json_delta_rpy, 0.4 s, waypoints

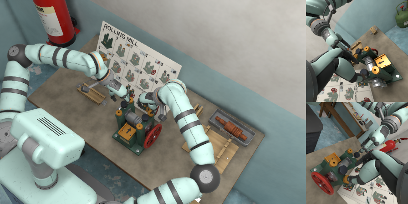R 484 -57 245, 0 0 -100, -14 99 0, 22, tips 12 15 104, 12 64 105, 6 36 62. L 453 46 245, 0 0 -100, -27 96 0, 23, tips 13 -14 105, 13 -64 106, 5 -37 62. Base. Camera 16 -444 1335, 40 31 -86, 60 -80 -1

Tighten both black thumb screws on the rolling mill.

{"right": {"position": {"x": -14.1, "y": 0.0, "z": -4.1}, "rotation": {"roll": 0.2, "pitch": 0.4, "yaw": 17.1}, "thumb": {"thumb_x": 0.2, "thumb_y": 0.0, "thumb_z": 0.1}, "index": {"index_x": 0.0, "index_y": -0.1, "index_z": -0.2}, "middle": {"middle_x": 0.0, "middle_y": 0.5, "middle_z": -0.1}}, "left": {"position": {"x": 13.5, "y": 0.1, "z": -1.6}, "rotation": {"roll": -0.4, "pitch": 0.3, "yaw": 22.5}, "thumb": {"thumb_x": -0.2, "thumb_y": 0.0, "thumb_z": 0.0}, "index": {"index_x": 0.0, "index_y": 0.1, "index_z": 0.0}, "middle": {"middle_x": -0.2, "middle_y": 0.1, "middle_z": -0.8}}, "base": {"forward": -0.2, "left": 0.0, "turn_left": 0.0}}
